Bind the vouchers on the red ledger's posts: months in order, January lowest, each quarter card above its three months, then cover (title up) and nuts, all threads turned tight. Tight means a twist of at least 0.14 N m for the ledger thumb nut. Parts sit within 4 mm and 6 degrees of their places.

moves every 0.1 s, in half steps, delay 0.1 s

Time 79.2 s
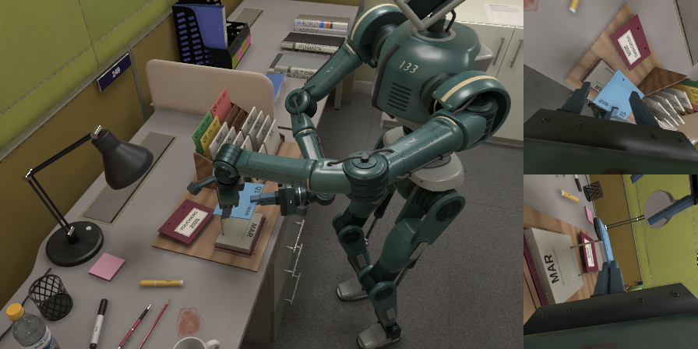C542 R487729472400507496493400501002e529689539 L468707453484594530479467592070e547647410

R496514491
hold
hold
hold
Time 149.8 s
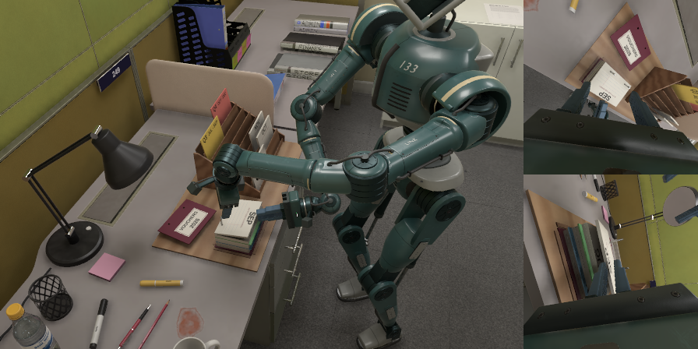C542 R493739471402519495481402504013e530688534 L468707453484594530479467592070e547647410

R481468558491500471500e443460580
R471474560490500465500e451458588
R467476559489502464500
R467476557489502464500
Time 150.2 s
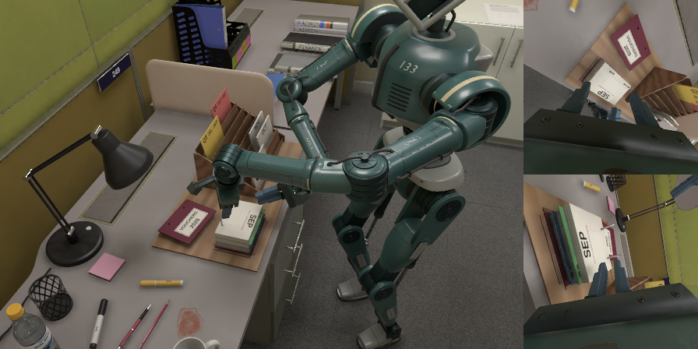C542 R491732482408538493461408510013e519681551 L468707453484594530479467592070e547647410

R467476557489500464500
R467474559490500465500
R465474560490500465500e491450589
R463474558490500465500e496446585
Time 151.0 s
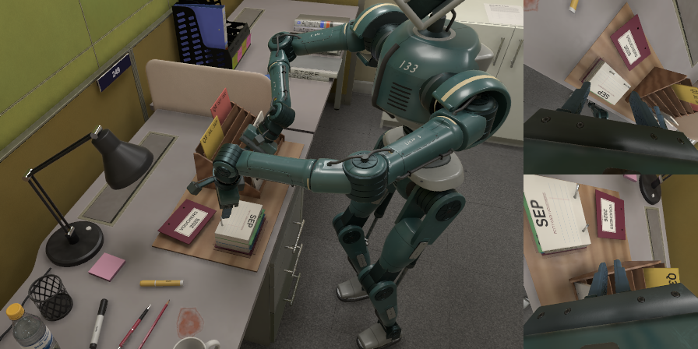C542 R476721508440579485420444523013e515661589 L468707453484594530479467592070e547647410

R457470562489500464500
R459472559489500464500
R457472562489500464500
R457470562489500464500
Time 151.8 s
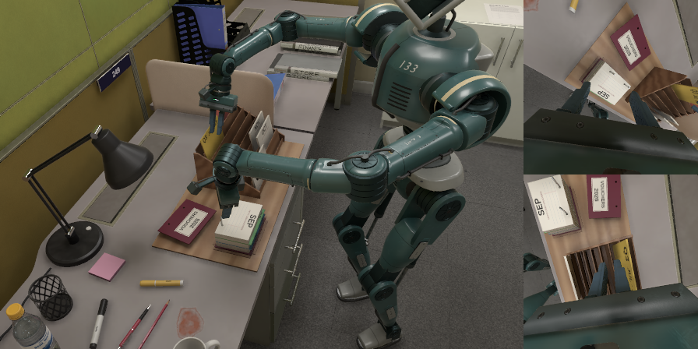C542 R457709534488595471404497529013e518650602 L468707454484594530479467592070e547647410

R473492542495500479500
R484502528497500488500
R493504514
hold
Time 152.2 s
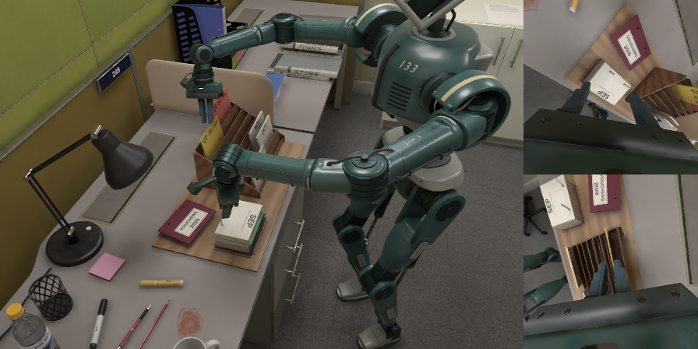C542 R451706543504594465405515528013e515650597 L468707453484594530479467592070e547647410

hold
R502514500
R506528499e500504502
R509538496500500498500
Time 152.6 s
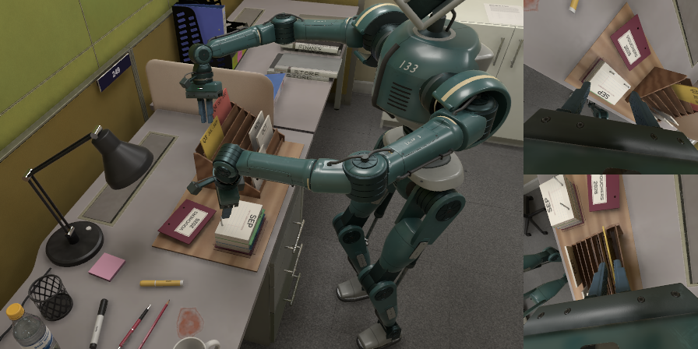C542 R451707544504594465405515529013e516650597 L468707453484594530479467592070e547647410

R509538496499500496500
R508532498499500494500
R506524499499500494500
hold
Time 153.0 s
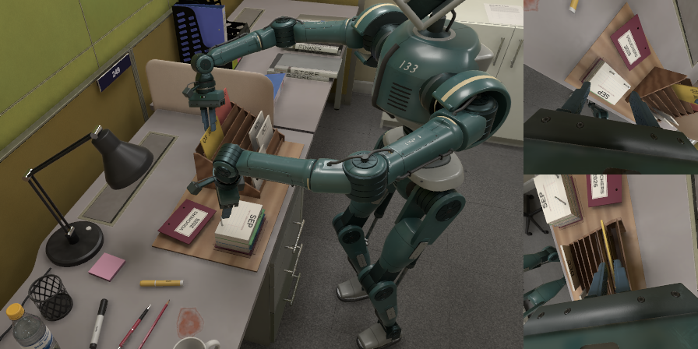C542 R453715543507593465406517528013e516653596 L468707454484594530479467592070e547647410

hold
hold
R500500500500500500487
hold
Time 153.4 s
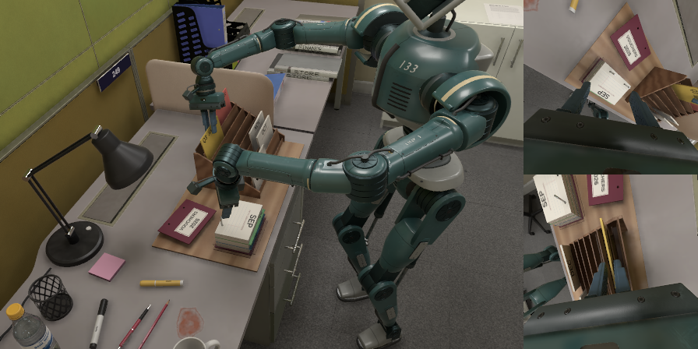C542 R453716543508593465406519528013e515654595 L468707454484594530479467592070e547647410

hold
hold
hold
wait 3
R496486501
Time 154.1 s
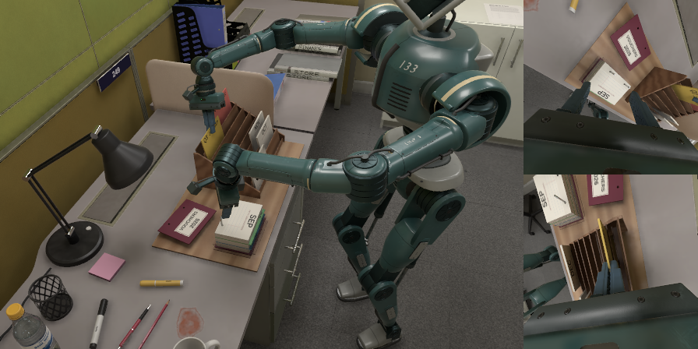C542 R453717543508593465406519528002e515654595 L468707453484594530479467592070e547647410

R494466501
R494440501501500506500
R498426499503500512500
R507432486507500521500
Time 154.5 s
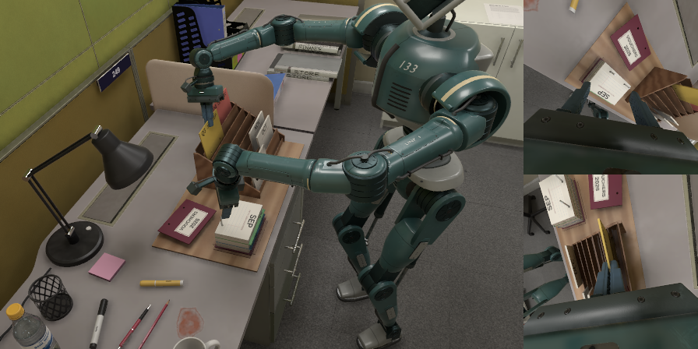C542 R452707543505594465405516529002e515651596 L468707453484594530479467592070e547647410

R516452473509500531500e517470537
R527476458510500535500
R532496447510500535500
R537510440510500535500
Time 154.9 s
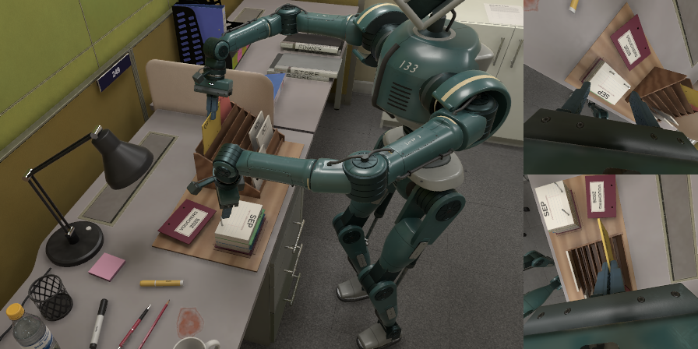C542 R456699537484595472405492529002e519645603 L468707454484594530479467592070e547647410

R536516438510498535500
R536518436510498535500
R536518438510500535500
R534520438510500535500
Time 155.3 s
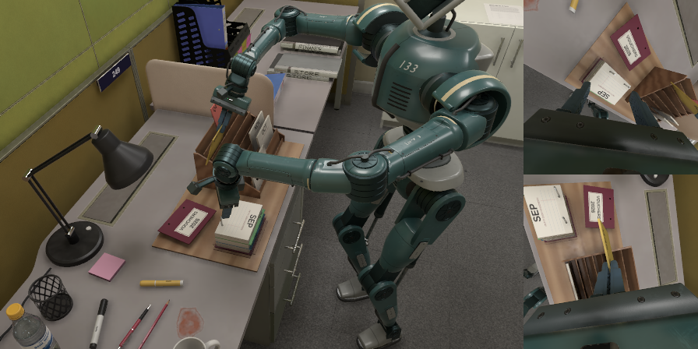C542 R464702523460589479410466526002e519646603 L468707454484594530479467592070e547647410

R532522439508500535500e476516452
R531524439510500535500e474520445
R531522439511500536500
R529526442511500536500
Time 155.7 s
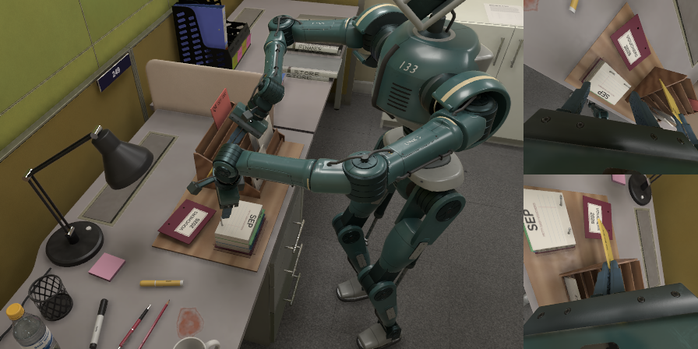C542 R471707510438577486422442523002e514650593 L468707454484594530479467592070e547647410

R529528442511500536500
R527528440510500535500
R525530441510498535500
R525532442511498536500
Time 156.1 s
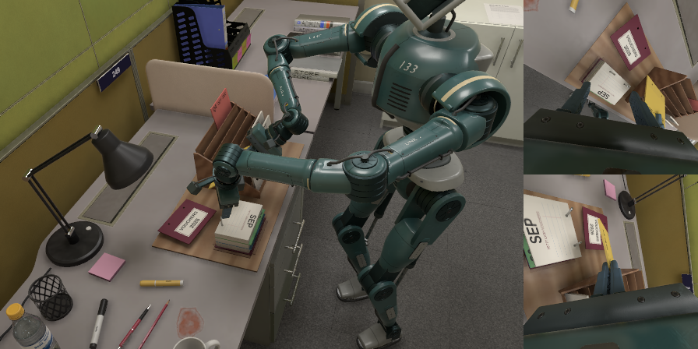C542 R478713497420559491440422517002e510660576 L468707453484594530479467592070e547647410

R525532442511500536500e510544405
R523534441510500535500e518542403
R519534442510500535500e526542411
R519536444510498535500e536546411
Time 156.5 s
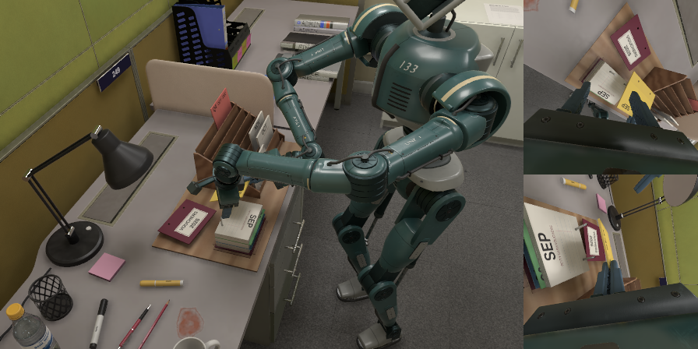C542 R482720485407536494463408510002e512669556 L468707453484594530479467592070e547647410

R520536446510498535500e543544414
R518536446509500531500
R513534452508500525500
R508530465504500516500
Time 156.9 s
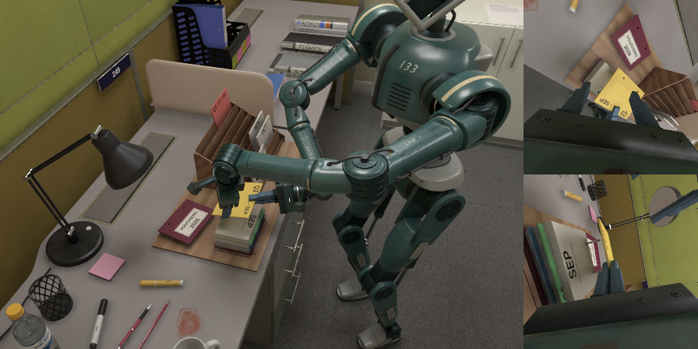C542 R486728473401513496487401503002e521679537 L468707453484594530479467592070e547647410

R502522481501498506500
hold
R498502499500500500500
hold
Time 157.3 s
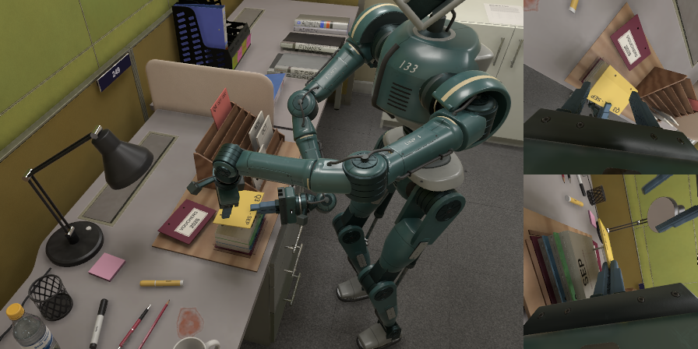C542 R487732469400508495492400501002e527683531 L468707454484594530479467592070e547647410

R500500500
hold
R500504502
R500506500500500498500
R502510500499500496500
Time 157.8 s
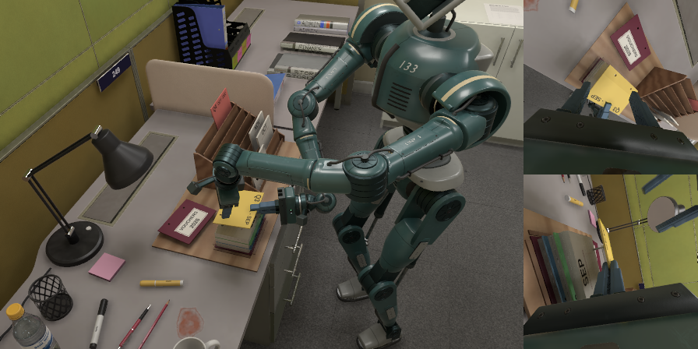C542 R487732469400508496492400502002e528684531 L468707454484594530479467592070e547647410

R500514500499500494500
R498524500498500492500
R498530500498500490500
R500530500498500492500
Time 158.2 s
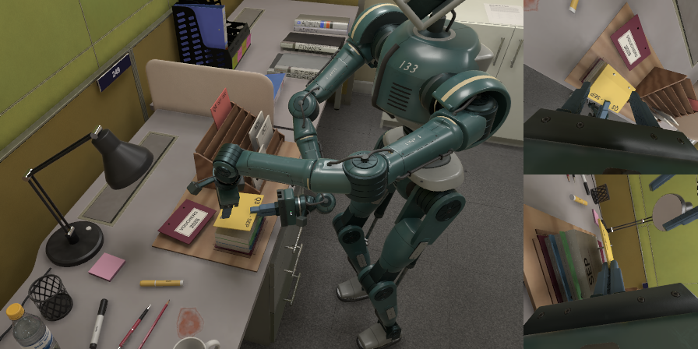C542 R487735469401512496488401503002e528685531 L468707453484594530479467592070e547647410

R500524500499500494511
R500514500499500496500
hold
R500500500
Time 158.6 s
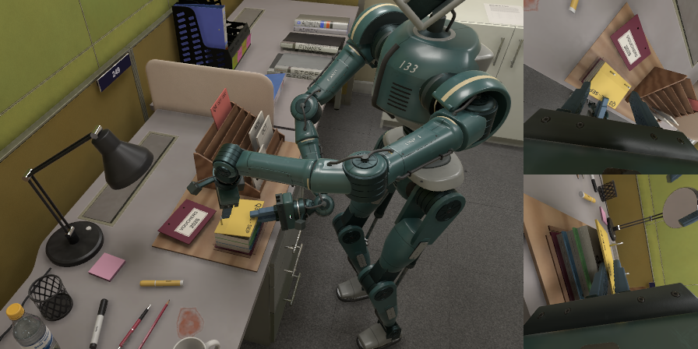C542 R487740469401516495483401504013e530687531 L468707453484594530479467592070e547647410

hold
hold
R514498499
R530496497
R545488506500500498500e495496503
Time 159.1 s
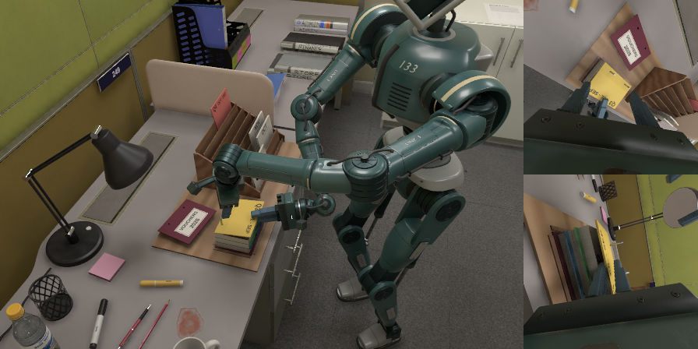C542 R489740469402517495483402504013e530687531 L468707453484594530479467592070e547647410

R550478521499500494500e481490517
R536474545497500486500e464482546
R518476566494502477500e453478571
R503482580491502471500e450474590
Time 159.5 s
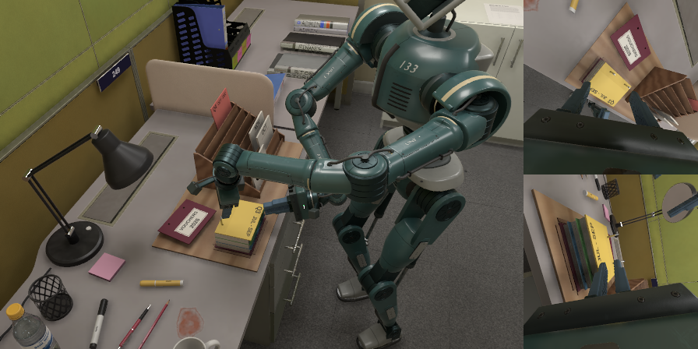C542 R497736475403524495475403506013e526685536 L468707453484594530479467592070e547647410

R495488583490500467500e455470603
R494492588489500464500e463466612
R494494586489502464500e474464613
R494492586487502464500e483460615
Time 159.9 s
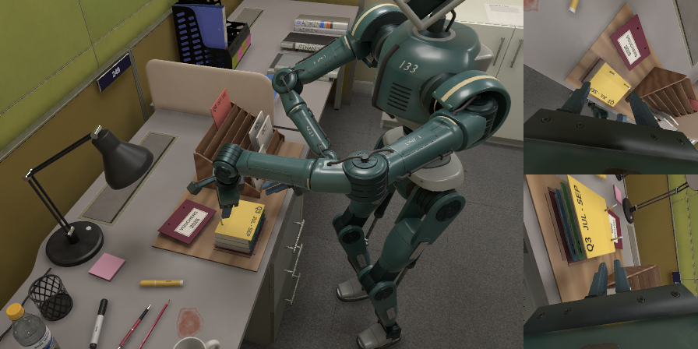C542 R497733493412548493452413513013e517678557 L468707454484594530479467592070e547647410

R496492585488500466500e493456617
R496492585490500465500e504450618
R496492585491500463500e516446618
R497492583489502464500e528446615
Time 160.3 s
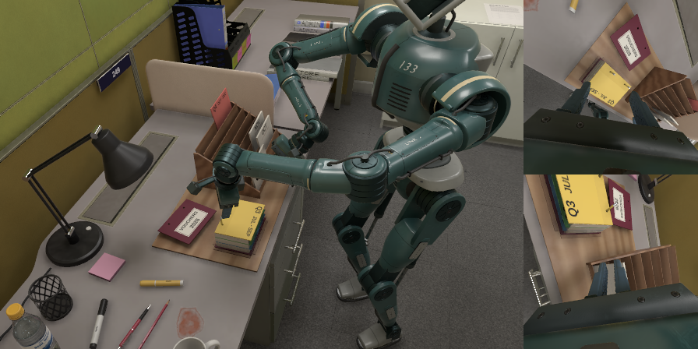C542 R496732512428568488431430520013e515669582 L468707454484594530479467592070e547647410

R497492583489502464500e539444610
R498490585489500464500e549436608
R500490584490500465500
R500490584490500465500
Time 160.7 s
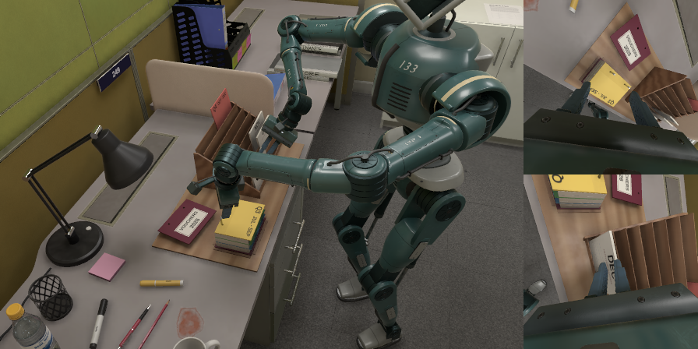C542 R496730530449584482415453525013e523656606 L468707454484594530479467592070e547647410

R500490584489500464500
R500490584489500464500
R500488584489500464500
R500486584489500464500
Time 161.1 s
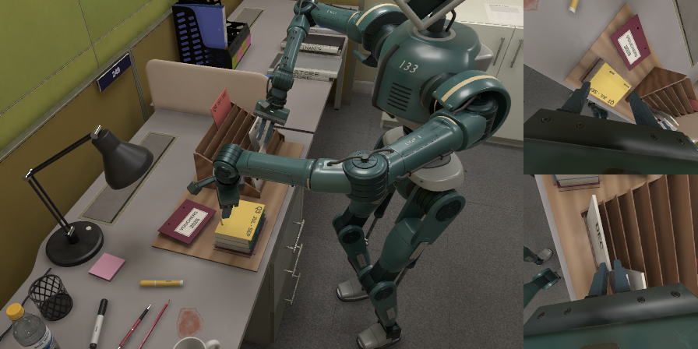C542 R496727548472593475406479528013e537646623 L468707454484594530479467592070e547647410

R501486582489500464500
R502492578490500465500
R501496572490500467500
R501502553492500477500
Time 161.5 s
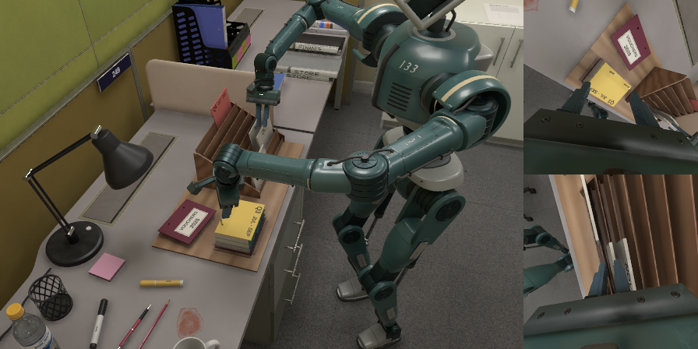C542 R496725566496595468405506529013e548643630 L468707453484594530479467592070e547647410

R502506533497498486500
R502506516
R501504504500500498500
hold
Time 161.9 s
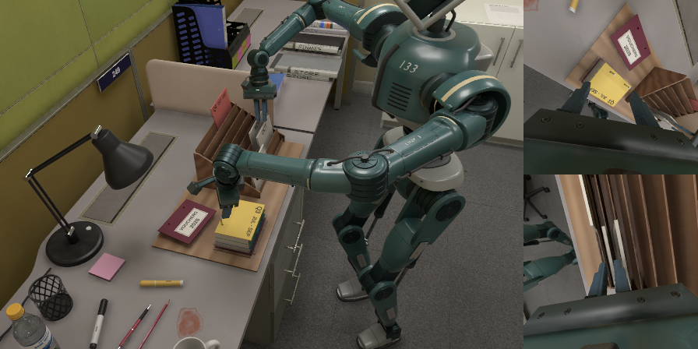C542 R496725572505594465405515528013e549643631 L468707453484594530479467592070e547647410

hold
R502514500
R506528499
R510538498500500498500
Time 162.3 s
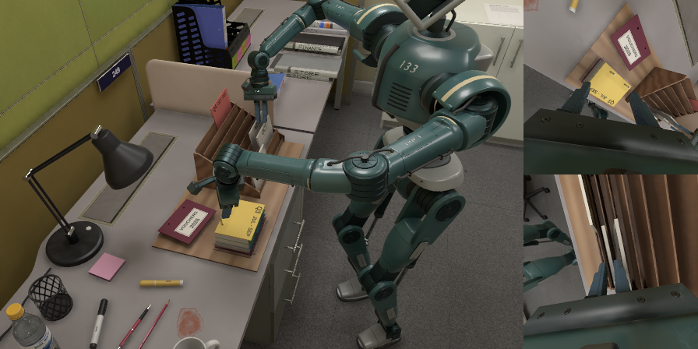C542 R496728572505594465405516529013e549643630 L468707453484594530479467592070e547647410

R510536498499500496500
R508532498499500496500
R503522497499500496500
R504512499
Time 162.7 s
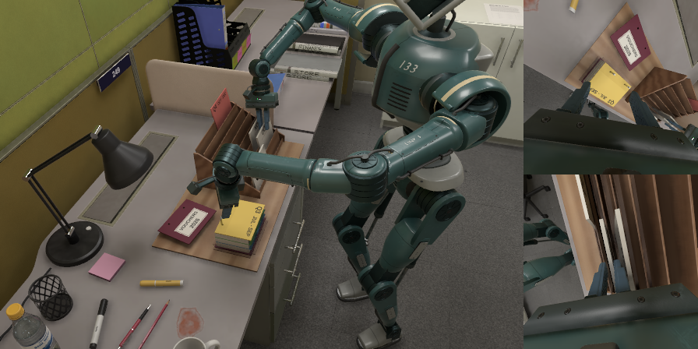C542 R498735571507593464406518528013e547645629 L468707454484594530479467592070e547647410

R502504500
hold
R500500500500500500487
hold
hold
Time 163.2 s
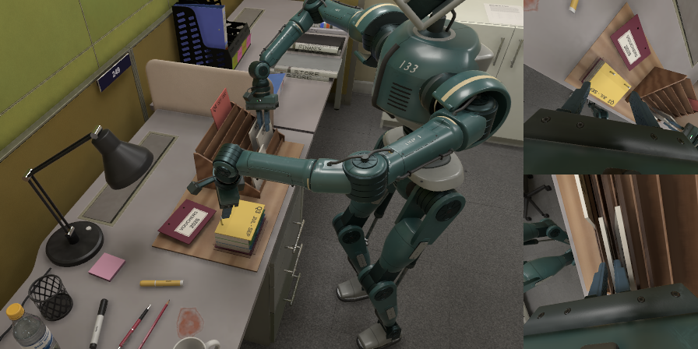C542 R499736571508593464406519528012e546645629 L468707454484594530479467592070e547647410

hold
hold
hold
R496484501
R494466501
